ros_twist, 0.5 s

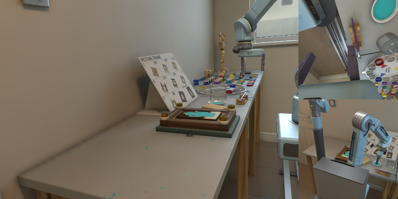R 325 -132 175, 1 8 -100, 100 -6 0, 72. Base. Camera 204 1108 304, 44 -87 -20, -90 -44 -7

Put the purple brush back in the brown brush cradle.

finished: true
